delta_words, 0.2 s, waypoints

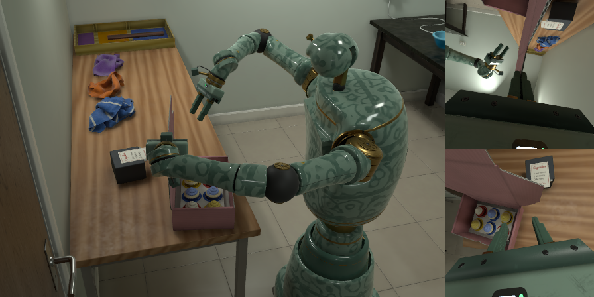R -83 836 1465, -48 83 -30, -49 3 87, 50. L -150 746 1152, -7 30 95, -100 -2 -6, 2. Base. Camera 1083, 1 56 83, 100 -1 0

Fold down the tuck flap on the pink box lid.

R left 13 up 12 away 40 tipnear 3 ccw 25 tipleft 3 L right 17 down 3 tipnear 1 tipleft 15 close 2
